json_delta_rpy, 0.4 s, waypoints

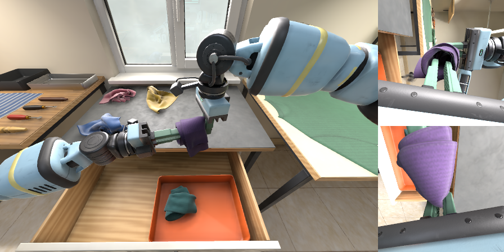R 520 -55 339, 0 0 -100, 97 23 0, 8. L 496 35 340, 23 -97 3, -23 -3 97, 13. Base. Head 0 43. Camera 241 0 610, 73 0 -68, 0 -100 0

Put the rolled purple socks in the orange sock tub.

{"right": {"position": {"x": -0.5, "y": -1.6, "z": -3.0}, "rotation": {"roll": 0.0, "pitch": -0.2, "yaw": -0.5}, "grip": 0.05}, "left": {"position": {"x": -12.5, "y": 49.8, "z": -2.9}, "rotation": {"roll": 0.0, "pitch": 0.0, "yaw": -0.1}}, "base": {"forward": 0.1, "left": 0.0, "turn_left": 0.0}}
